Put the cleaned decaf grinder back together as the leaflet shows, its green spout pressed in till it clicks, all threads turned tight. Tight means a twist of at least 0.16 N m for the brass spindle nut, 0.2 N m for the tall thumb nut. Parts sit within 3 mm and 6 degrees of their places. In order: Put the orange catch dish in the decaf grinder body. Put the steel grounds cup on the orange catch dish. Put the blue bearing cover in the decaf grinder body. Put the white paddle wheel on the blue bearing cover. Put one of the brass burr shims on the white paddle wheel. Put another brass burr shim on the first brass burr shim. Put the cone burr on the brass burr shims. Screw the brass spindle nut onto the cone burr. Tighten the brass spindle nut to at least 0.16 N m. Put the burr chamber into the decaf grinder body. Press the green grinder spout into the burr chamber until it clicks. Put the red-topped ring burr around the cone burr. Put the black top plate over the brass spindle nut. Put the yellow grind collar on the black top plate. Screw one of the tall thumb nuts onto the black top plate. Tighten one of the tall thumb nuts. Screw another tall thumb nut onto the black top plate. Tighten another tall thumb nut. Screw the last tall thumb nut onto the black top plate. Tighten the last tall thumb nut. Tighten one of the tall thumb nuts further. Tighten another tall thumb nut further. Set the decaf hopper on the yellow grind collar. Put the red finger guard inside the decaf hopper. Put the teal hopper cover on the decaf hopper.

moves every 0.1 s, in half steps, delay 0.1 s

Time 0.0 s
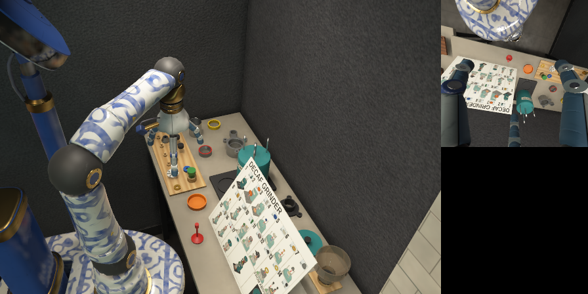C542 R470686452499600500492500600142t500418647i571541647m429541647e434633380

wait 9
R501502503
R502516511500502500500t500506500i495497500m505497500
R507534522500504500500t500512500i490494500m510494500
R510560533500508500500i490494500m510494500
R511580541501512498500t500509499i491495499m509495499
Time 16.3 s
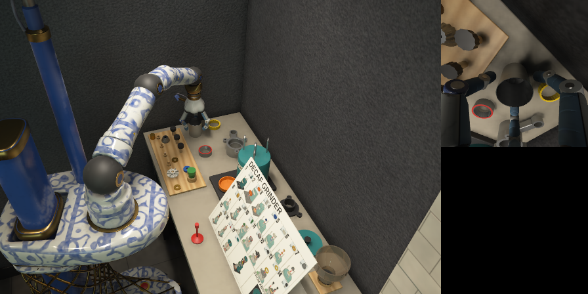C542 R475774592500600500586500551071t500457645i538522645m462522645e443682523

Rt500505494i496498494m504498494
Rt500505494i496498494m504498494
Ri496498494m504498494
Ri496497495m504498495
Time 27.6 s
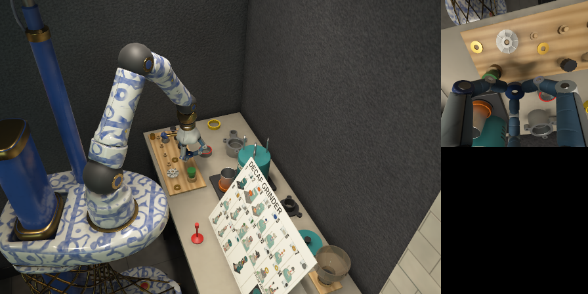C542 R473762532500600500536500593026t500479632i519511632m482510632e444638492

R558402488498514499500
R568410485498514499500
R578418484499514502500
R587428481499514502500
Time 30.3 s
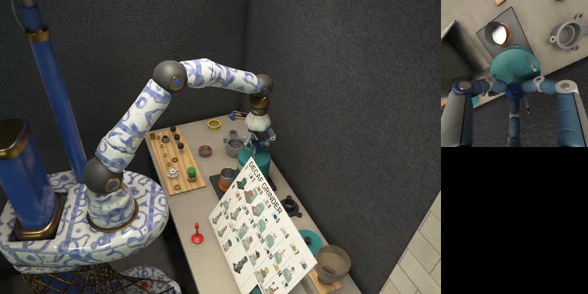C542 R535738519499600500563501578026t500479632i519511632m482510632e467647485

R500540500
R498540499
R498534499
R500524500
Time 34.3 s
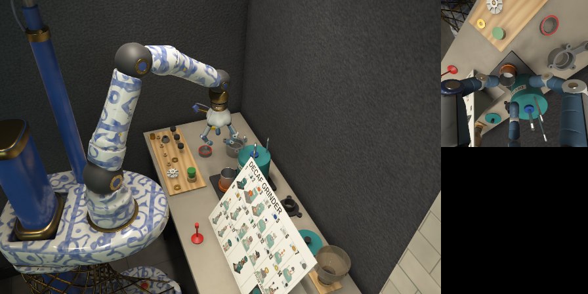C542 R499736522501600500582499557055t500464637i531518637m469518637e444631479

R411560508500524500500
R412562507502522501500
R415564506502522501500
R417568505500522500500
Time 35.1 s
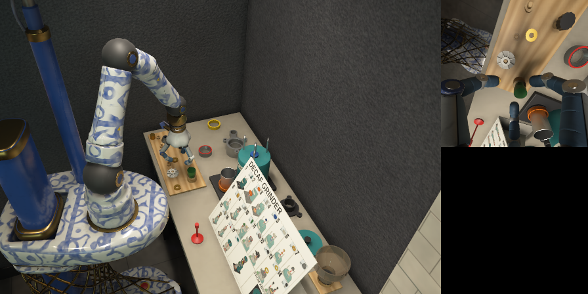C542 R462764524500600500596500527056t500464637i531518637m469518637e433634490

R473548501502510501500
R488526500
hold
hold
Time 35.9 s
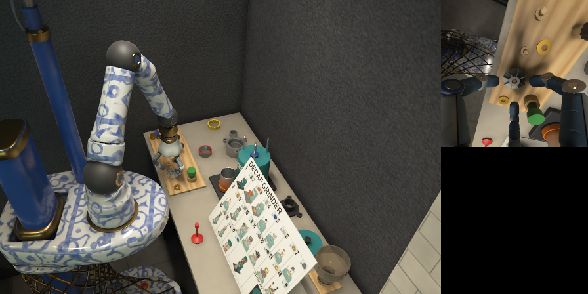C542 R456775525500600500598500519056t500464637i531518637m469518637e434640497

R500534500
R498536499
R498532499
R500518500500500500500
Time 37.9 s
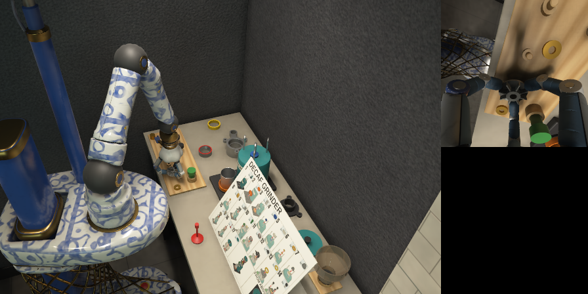C542 R456781525500600500598500519039t500470633i523513631m477513633e437644502

R543408497i491496497
R558410495
R570416496
R577422496
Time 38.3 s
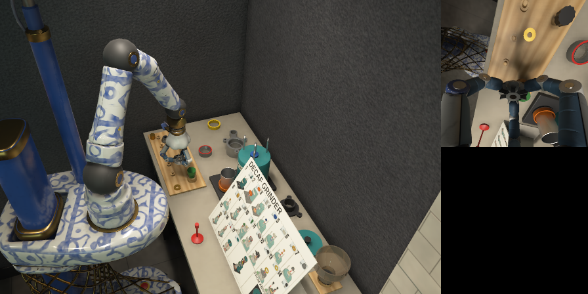C542 R465762524500600501598500519039t500471633i523513632m476513633e434635490

R581426493
R584430493
R588434493
R591438493498502499500
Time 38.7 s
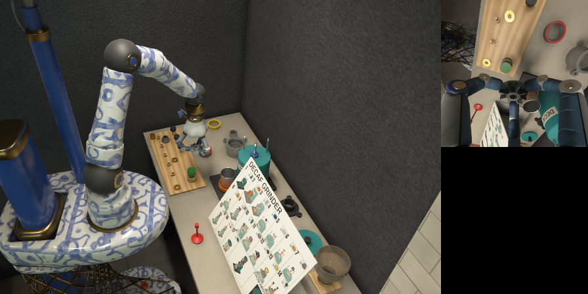C542 R483747523499600501598501519039t500471633i523513632m476513633e437631482

R592442491
R594446492
R595450493
R596454492e539524516
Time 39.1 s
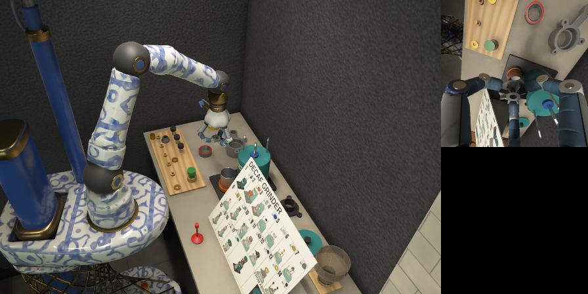C542 R502735521499600500598501519039t500471633i523513632m476513633e443632481

R599460491
R603468493
R598488493t500506497i492495496m511494493
R586512492
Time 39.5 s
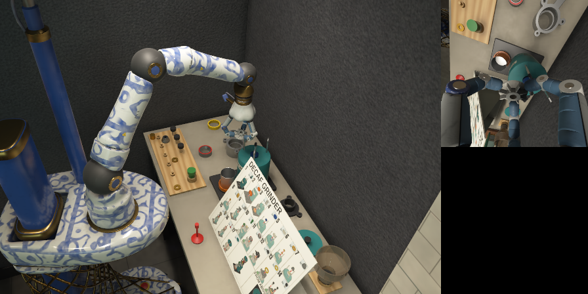C542 R524727520499600500598501518039t500471633i523513632m476513633e453638484

R564532494
R534544499
R512536500
R500518500
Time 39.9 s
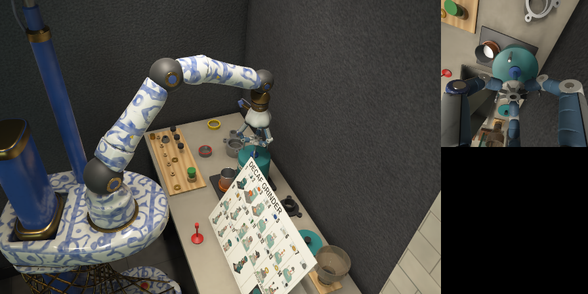C542 R535734519499600500598501519039t500471633i523513632m477513633e464647487

hold
hold
hold
R502506501i491496497
R502512501
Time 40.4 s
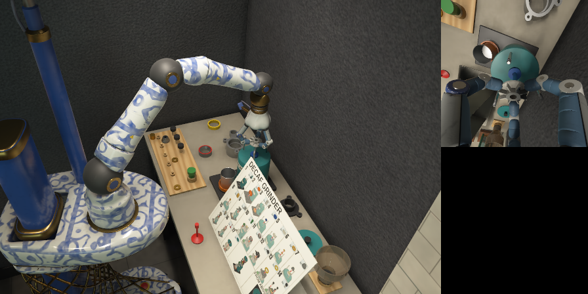C542 R535735519500600500598500518039t500471633i523513632m477513633e465647488

R502514501
R500514500
R500514500
R500518500
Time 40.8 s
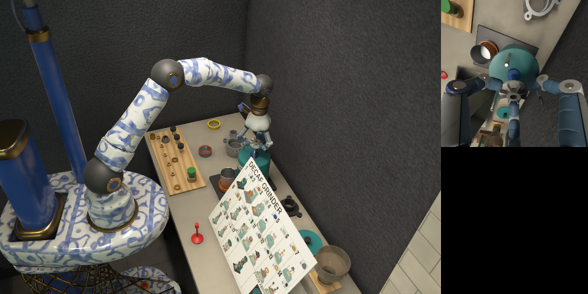C542 R535737519500600500598500519039t500471632i523513632m477513633e465648488

R499526497
R499536497
R498546499
R501540498
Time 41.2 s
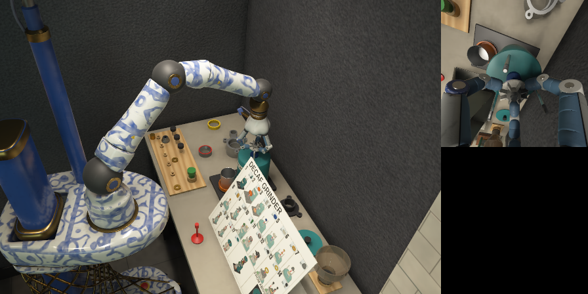C542 R535743519500600500598500518039t500471632i524513633m477513632e466650489

R499530497
R499522497
R498514499
R498510499i489496495m510495495
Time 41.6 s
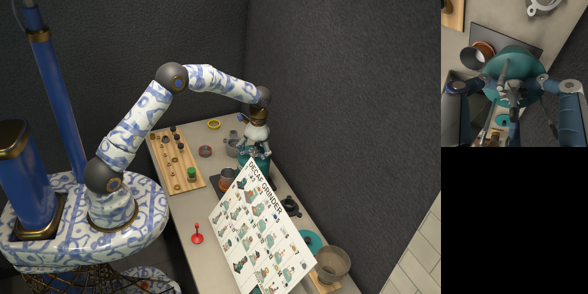C542 R535749519500600500598500518039t500471632i524513633m477513631e468652490

R500510500
R501510498
hold
hold
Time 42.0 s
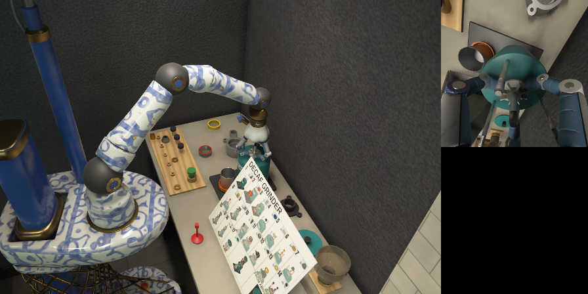C542 R535750519500600500598500518039t500471632i524513633m477513631e468653490

R498506499499500502500t500503499i494498498m505497499
Rt500501500i499500500m501500500
R501504498t500499500i501500500m499500500
R501502498t500498500i501501500m499501500
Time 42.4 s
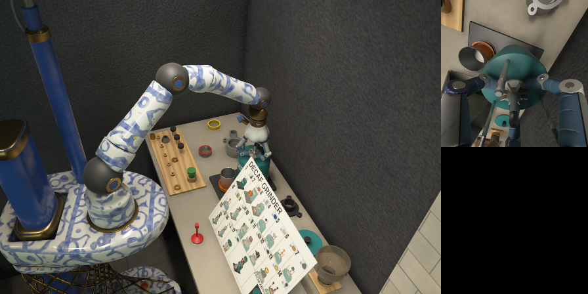C542 R535750519500600500598500518040t500470632i525513633m477514631e468653491

R500498500t500497500i501501500m498501501
R498490499t500497501i502502500m497501502
R498476499t500494506i508505506m492504508
R500462500t500496505i506505505m493504507
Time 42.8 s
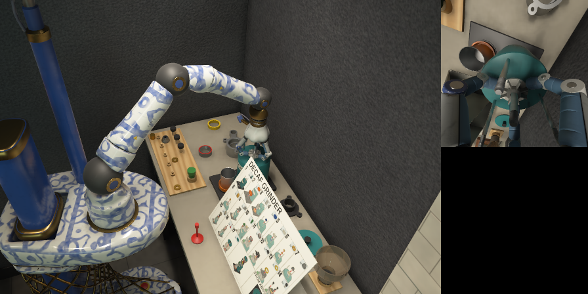C542 R535749519500600500598500518045t500467633i527514633m475514631e468652490

R500442500
R500426500
R500426500t500501500
R500438500
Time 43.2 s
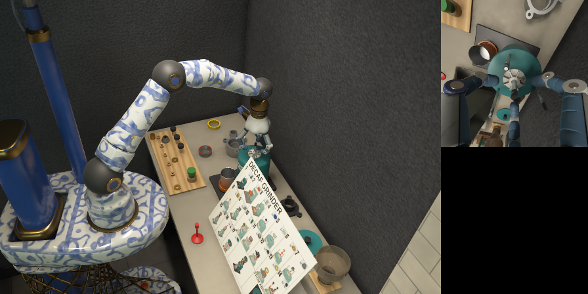C542 R535738519500600500598500519057t500463638i532519638m468518638e465648488

R501464498
Rt500499500
Rt500499501
hold
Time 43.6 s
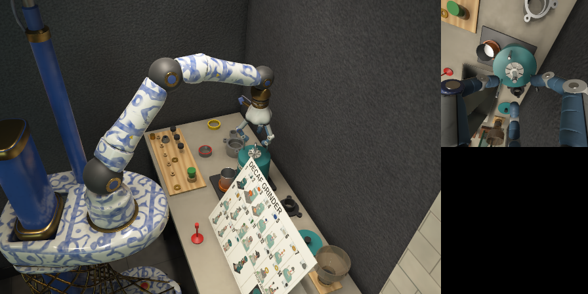C542 R535729519500600500598500519057t500464638i532519638m468518638e464646486

hold
hold
R485488497t500504496i495497495m504498495
R467480495500498500500t500505494i495497494e467472495
R437488490500496500500m504498495e449458490
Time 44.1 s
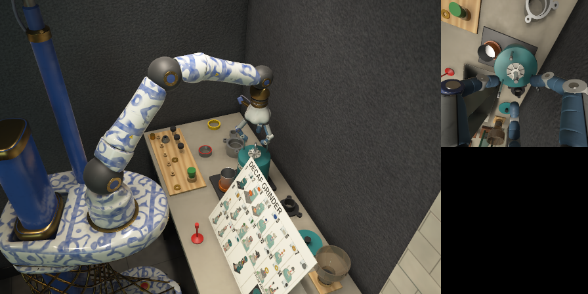C542 R534729519499600500598501519056t500464638i532518638m469518637e463645486

R415508487500496500500i496498498m504498498
R405524485500496500500i496498500m504498499
R405532485500494500500t500501500m504498500
R406540486499494502500t500502500
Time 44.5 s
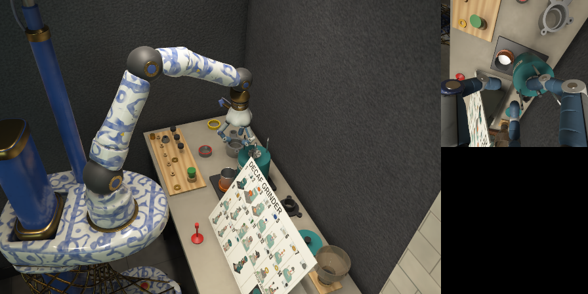C542 R516731516500600500598500522044t500468633i525515633m475515633e451636482

R408544487499494502500t500503500m501499500
R409548486499494502500t500503500
R411550487501494503500t500503500
R413554486501494503500
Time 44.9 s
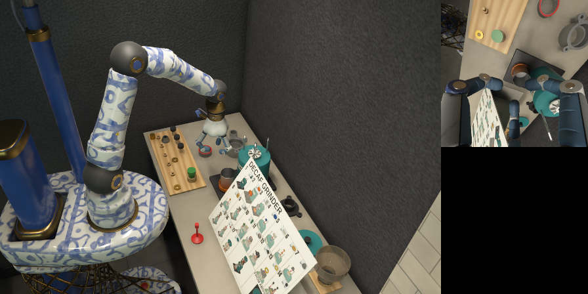C542 R496741513500600500597500526039t500471633i524514633m476514633e442630478

R415558487500494500500
R416560486500494500500
R419564488500494500500
R424568488499494502500
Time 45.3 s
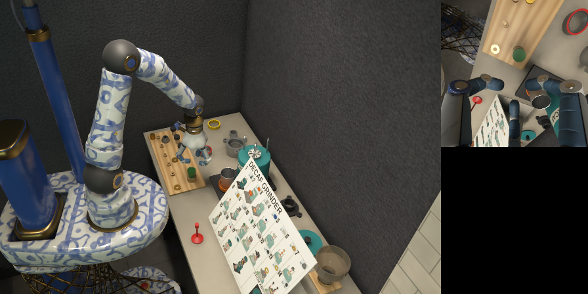C542 R478753510500600500595500530038t500473633i524514633m476514633e438629477

R430572490501494503500
R440576489502494501500
R452576493
R470566495500498500500
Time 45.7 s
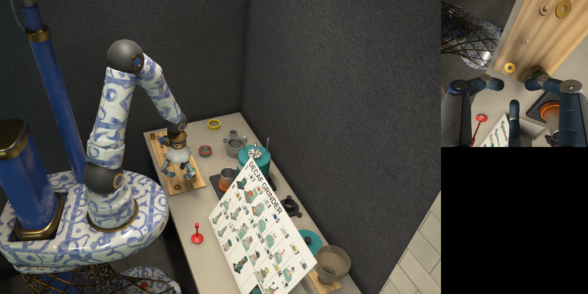C542 R464769508500600500594500534038t500473633i524514633m476514633e439632484

R485550497
R494526498502498501500
hold
hold
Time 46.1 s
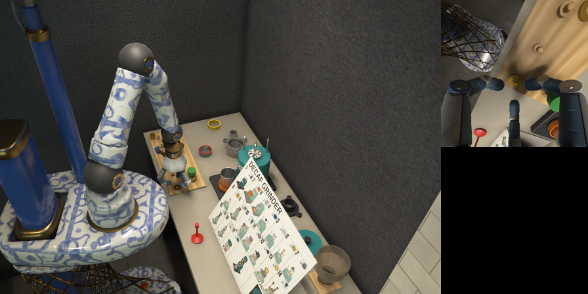C542 R461778507500600500594500535038t500473633i524514633m476514633e444638491

hold
R502512501
R502524501
R502530501
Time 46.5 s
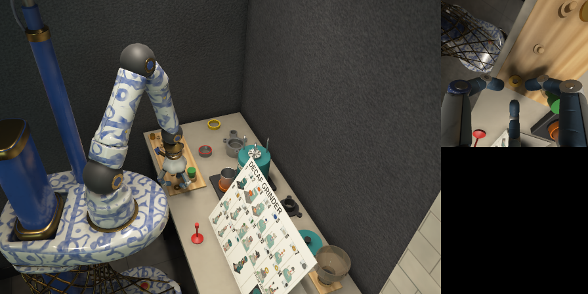C542 R461780507500600500594500535038t500473633i524514633m476514633e445638491

R502528501
R501526498500500500500
R500522500
R500512500
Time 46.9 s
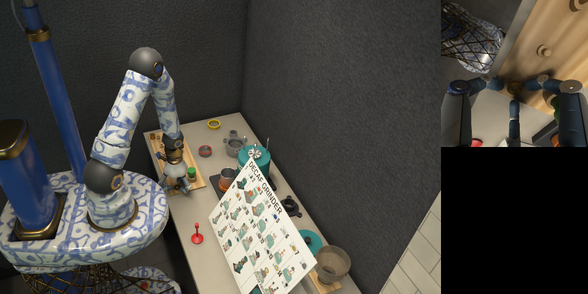C542 R462786507500600500594500535038t500473633i524514633m476514633e450643495

R500504500
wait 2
Rt500504500i496497500m504498500
hold
Rt500504500m504498500
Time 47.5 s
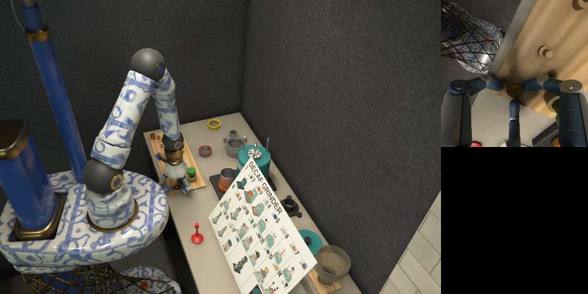C542 R462786507500600500594500535038t500473633i523514632m477513633e451644495

Rt500503500i496498500m504498500
Rt500503500i496498500m504498500
Rt500503500i496498500m504498500
Rt500504500i496498500m504497500
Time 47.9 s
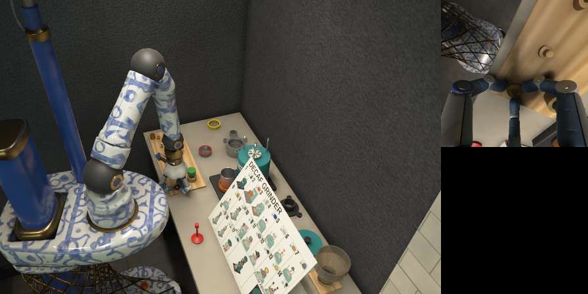C542 R462786507500600500594500535028t500477632i519511632m482511632e451644496

Rt500504500i496498500m504497500
Rt500504500i500500501m500499500
Rt500500499i499499499m501499499
Rt500501498i496498497m504498497
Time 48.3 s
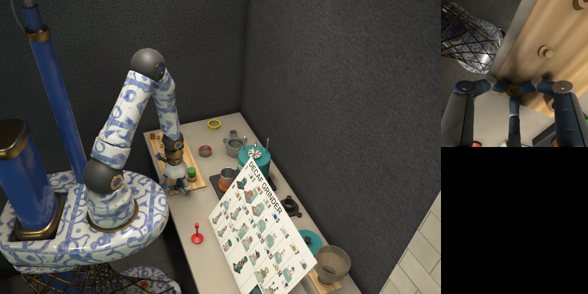C542 R462786507500600500594500535022t500480633i516509633m484509633e451644495

Rt500502498i495497497m505497497
R500488500
R501466498
R510438499m504498498
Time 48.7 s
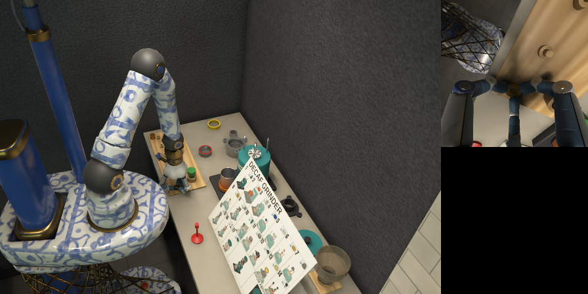C542 R462786507500600500594500535020t500480632i515509632m485508632e450644495

R522412503
R539398506e442446443
R552398508
R564406511
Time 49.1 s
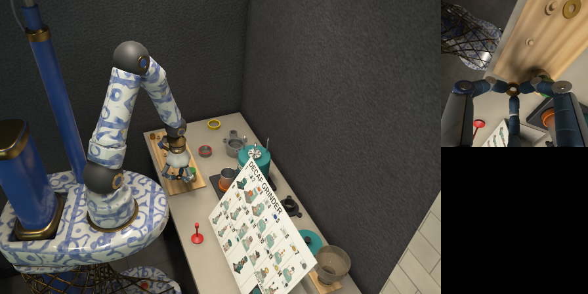C542 R466769508500600501593500536020t500480632i515508632m485508632e440633485

R576414512
R583420512
R588426512
R594432514498500499500
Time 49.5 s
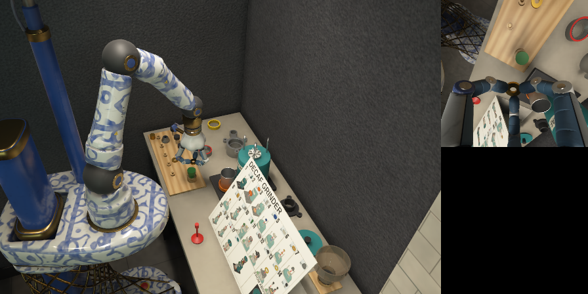C542 R481751510499600501593500536020t500480632i515508632m485508632e438628476

R597438516
R600446516
R603452515
R604456516
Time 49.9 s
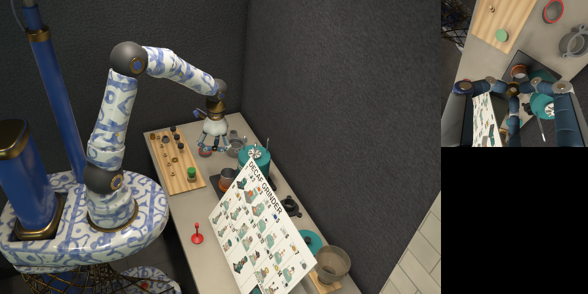C542 R501737514499600500593501536020t500480632i515508632m485508632e444630477

R604462516
R604476516
R600490516e565556533
R581508512
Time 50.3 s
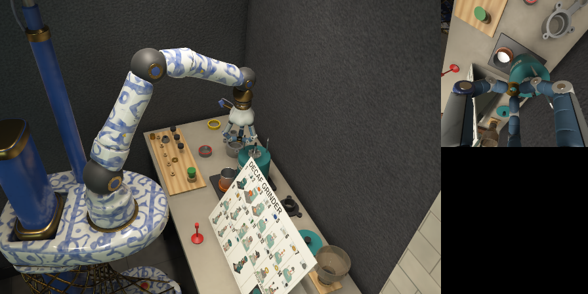C542 R523729517499600500593501536020t500480632i515508632m485508632e456638483

R548526507
R521528504
R506516502
hold
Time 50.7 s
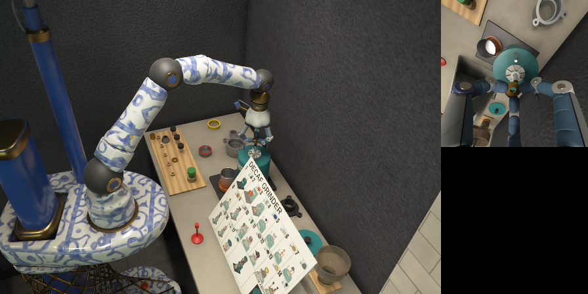C542 R534732519499600500593501536020t500480632i515508632m485508632e465647487

hold
hold
R501504498
R503510499
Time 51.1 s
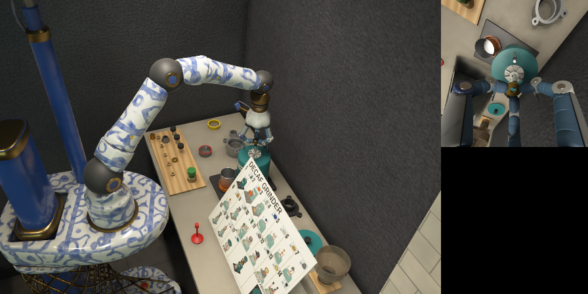C542 R535733519500600500593500536020t500480632i515508632m485508632e465647487

R503512499
R502512501i497497498
R500514500
R500516500
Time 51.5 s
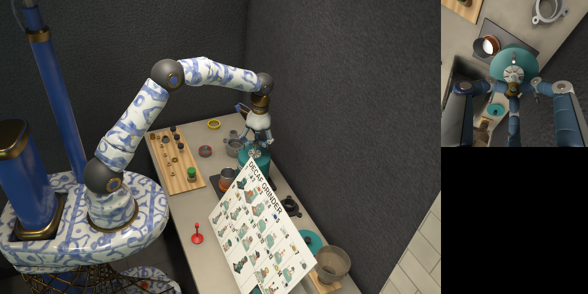C542 R535736519500600500593500536020t500480632i515508632m485508632e465648487

R498526499
R498534499
R500532500
R500524500
